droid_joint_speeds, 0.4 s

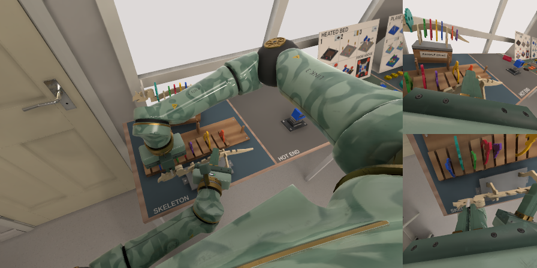R joints 83 23 -106 106 -132 91 -115, 376 -75 141, 0 -5 -100, -9 -99 5, 5. L joints 29 -7 -91 74 -43 -56 107, 365 -234 121, 78 -61 -15, -62 -78 0, 0. Torso joints 451. Base. Head -28 52. Camera 98 -35 642, 54 -29 -79, -48 -88 0

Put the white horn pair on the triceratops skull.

[-0.05, -0.02, -0.02, -0.05, -0.02, -0.04, 0.00, 1.00, 0.00, 0.00, 0.00, 0.00, 0.00, 0.00, 0.00, 1.00, 0.000, 0.000, 0.000, 0.000, 0.00, 0.00]
